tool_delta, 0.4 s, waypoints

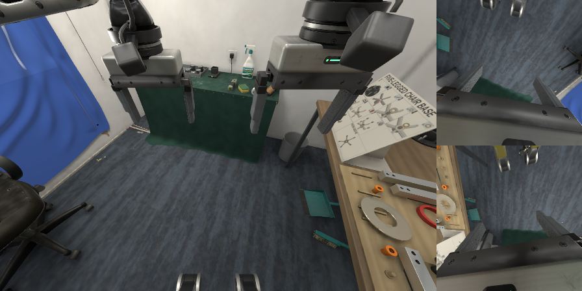R 123 155 198, 0 100 0, -100 0 0, 110. L -119 184 266, 0 100 0, -100 0 0, 110. Base. Head 0 46. Camera 527, 0 72 69, 100 0 0

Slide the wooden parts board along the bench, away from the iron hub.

R500499500 L500499500500500500500 B623484352
